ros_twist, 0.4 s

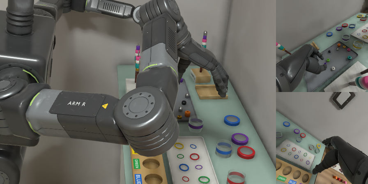R 471 -98 1055, 0 0 -100, 100 0 0, 96, tips 15 -12 123, 21 106 124, 4 106 125, -13 107 122, -28 104 102. L 469 387 852, -9 -36 -93, -97 23 0, 9, tips 15 -30 125, 15 -65 126, 6 -43 74, -10 -40 66, -21 -39 60. Base. Camera 235 -1071 1584, 8 87 -48, 100 -7 4

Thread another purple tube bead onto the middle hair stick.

right_twist: {linear: {x: 0.000, y: 0.000, z: 0.000}, angular: {x: 0.00, y: 0.00, z: 0.00}}
right_gripper: {position: 0.096}
right_thumb: {thumb_x: 0.000, thumb_y: 0.000, thumb_z: 0.000}
right_index: {index_x: 0.000, index_y: 0.000, index_z: 0.000}
right_middle: {middle_x: 0.000, middle_y: 0.000, middle_z: 0.000}
right_ring: {ring_x: 0.000, ring_y: 0.000, ring_z: 0.000}
right_little: {little_x: 0.000, little_y: 0.000, little_z: 0.000}
left_twist: {linear: {x: 0.009, y: 0.005, z: -0.065}, angular: {x: 0.00, y: 0.00, z: 0.10}}
left_gripper: {position: 0.009}
left_thumb: {thumb_x: 0.000, thumb_y: 0.000, thumb_z: 0.000}
left_index: {index_x: 0.000, index_y: 0.000, index_z: 0.000}
left_middle: {middle_x: 0.000, middle_y: 0.000, middle_z: 0.000}
left_ring: {ring_x: 0.000, ring_y: 0.000, ring_z: 0.000}
left_little: {little_x: 0.000, little_y: 0.000, little_z: 0.000}
cmd_vel: {linear: {x: 0.000, y: 0.000}, angular: {z: 0.000}}
